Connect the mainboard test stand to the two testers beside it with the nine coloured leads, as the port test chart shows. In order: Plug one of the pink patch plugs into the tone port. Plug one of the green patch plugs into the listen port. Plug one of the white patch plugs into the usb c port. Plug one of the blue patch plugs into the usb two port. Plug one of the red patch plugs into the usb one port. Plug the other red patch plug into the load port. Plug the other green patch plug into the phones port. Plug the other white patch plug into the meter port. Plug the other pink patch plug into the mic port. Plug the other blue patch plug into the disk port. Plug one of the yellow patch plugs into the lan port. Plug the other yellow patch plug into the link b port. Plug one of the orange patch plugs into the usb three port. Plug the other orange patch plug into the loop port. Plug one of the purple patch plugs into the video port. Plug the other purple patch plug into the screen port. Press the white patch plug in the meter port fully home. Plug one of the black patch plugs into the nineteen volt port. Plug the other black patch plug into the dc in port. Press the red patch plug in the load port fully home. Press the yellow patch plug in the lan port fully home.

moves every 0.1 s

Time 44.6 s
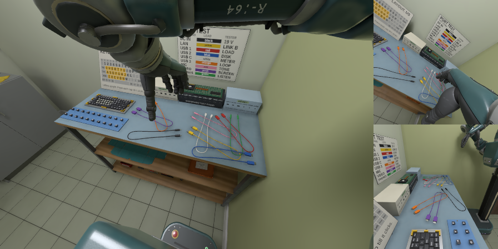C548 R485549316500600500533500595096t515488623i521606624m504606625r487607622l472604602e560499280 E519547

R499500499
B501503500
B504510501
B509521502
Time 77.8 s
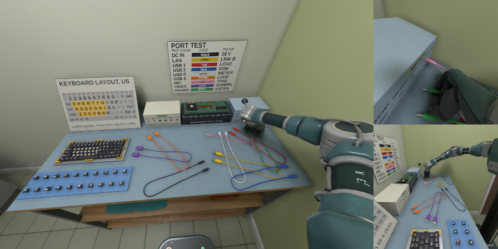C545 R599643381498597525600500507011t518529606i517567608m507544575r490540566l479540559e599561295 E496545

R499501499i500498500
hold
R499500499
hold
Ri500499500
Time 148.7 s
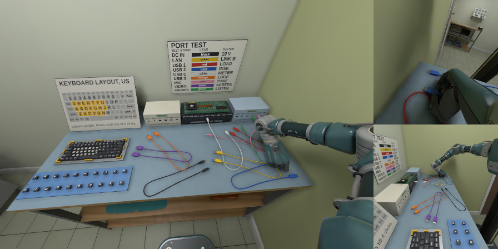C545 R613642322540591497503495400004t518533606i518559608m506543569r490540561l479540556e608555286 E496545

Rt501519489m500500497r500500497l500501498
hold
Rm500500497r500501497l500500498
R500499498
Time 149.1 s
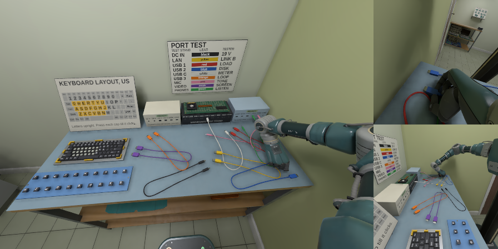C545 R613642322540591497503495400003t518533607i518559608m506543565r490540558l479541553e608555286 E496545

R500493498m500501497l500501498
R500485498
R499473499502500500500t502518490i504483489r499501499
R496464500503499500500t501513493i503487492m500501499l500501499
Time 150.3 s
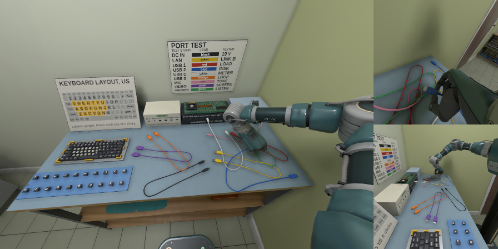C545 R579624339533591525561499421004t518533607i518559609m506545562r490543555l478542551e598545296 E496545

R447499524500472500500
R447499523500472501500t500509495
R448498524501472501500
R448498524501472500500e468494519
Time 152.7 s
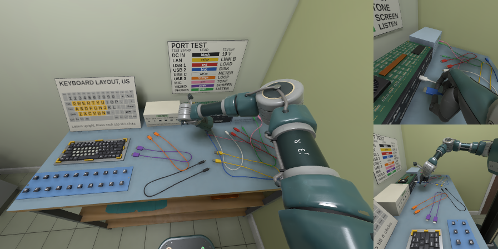C545 R524630377498591542600501501004t517533607i519559609m506545562r490543555l478542551e560547316 E496545

R500505514t502510495
R499505513
R498503508501500500500
hold
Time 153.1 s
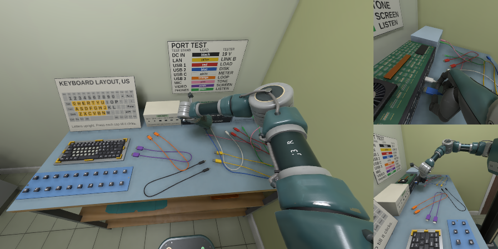C545 R524632381499590543600502498004t518533607i519559608m506545562r490543555l478542551e557550317 E496545

R499499499
hold
hold
hold
R499500502499500501500
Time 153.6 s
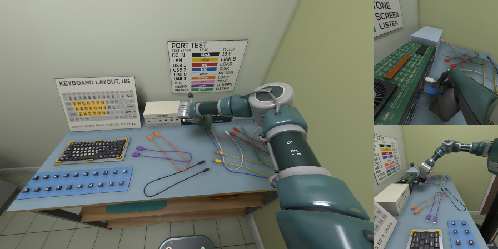C545 R524632382499590543600502498004t518533607i519558608m506545562r490543555l478542551e557550317 E496545

R498501504
R498501505499500501500
R498500505
hold
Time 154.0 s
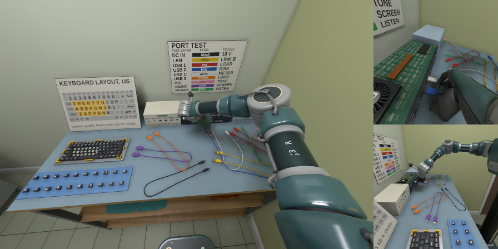C545 R524632384498591541600503498004t517533606i519559608m506545562r490543555l478542551e556551317 E496545

Rt501511495i501489494
Rt502513494i502487493
Rt502515492i502485491
Rt502517491i500484490
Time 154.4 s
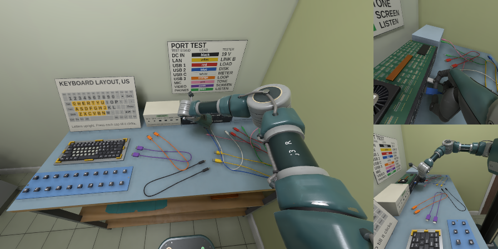C545 R524632384498591542600504498004t516533606i523558609m506545562r490543555l478542551e556551318 E496545

Rt503519489i497483488
Rt504520488i502480486
Rt504518490i504481488
Rt503516491i503483489
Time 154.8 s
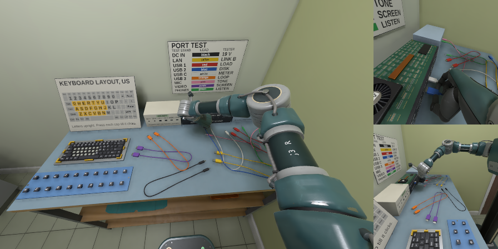C545 R524632384498591542600504498003t516534606i518559609m506545562r490543555l478542551e556551317 E496545

Rt503514493i503485491
Rt503510496i502489494
Rt503512494i502487492
hold
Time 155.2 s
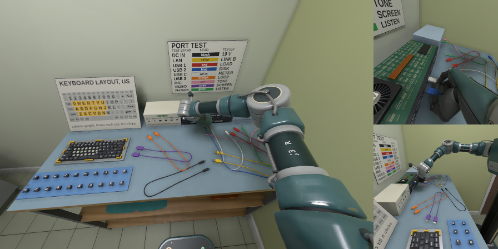C545 R524632384498591541600503498004t517534606i522559609m506545562r490543555l478542551e556551318 E496545

R499499501t502511495i500488493
Rt502513494i497486492
Rt503515492i499484490
Rt504517491i501482489
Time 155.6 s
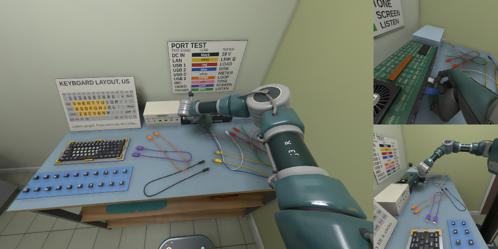C545 R524632384498591542600503498003t515534606i523559609m506545562r490543555l478542551e555551318 E496545

Rt504518489i498481487
Rt505520488i501479485
hold
hold
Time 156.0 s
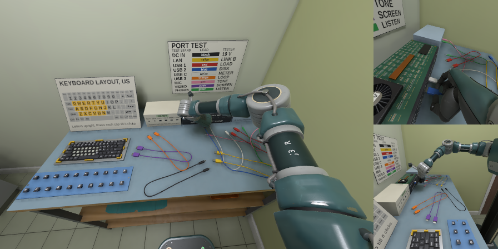C545 R524632384498591542600503498003t515534606i519559609m506545562r490543555l478542551e556551317 E496545

R499499501500502500500
R499499502500503501500t505521487i504478484
R499498504500504502500
R499498504500504502500
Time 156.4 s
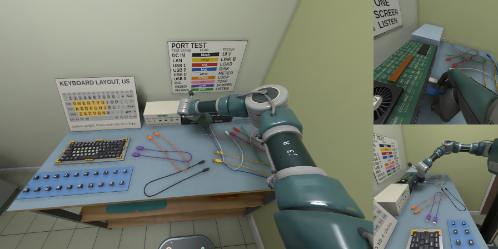C545 R524632385498591541600505495003t514534606i518559609m506545562r490543555l478542551e555552318 E496545

R499499504501503504500
R499499504501502505500
R499499505500501499500
R499499505500501492500
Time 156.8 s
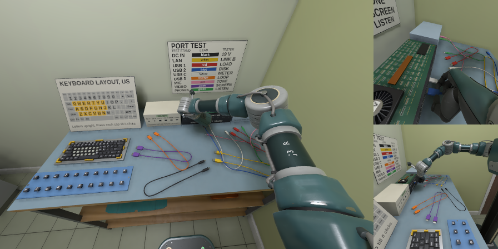C545 R524632386496591542599508491003t513534606i518559609m506545562r490543555l478542551e554552318 E496545

R499499505500501497500
R499499506501501507500
R500498506501500506500
R500498506501500499500
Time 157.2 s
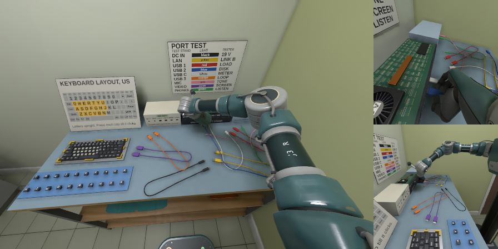C545 R523632387496591542599509490003t513535606i518559609m506545562r490543555l478542551e554553319 E496545

R499498506500500496500
hold
hold
R500499506
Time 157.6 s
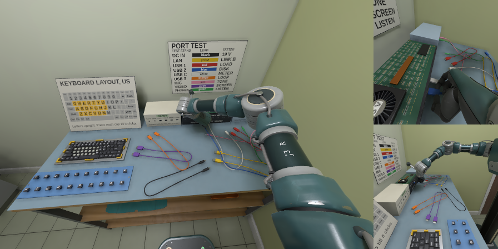C545 R524632387499591541599506490003t513535606i518559609m506545562r490543555l478542551e553553319 E496545

hold
hold
hold
hold
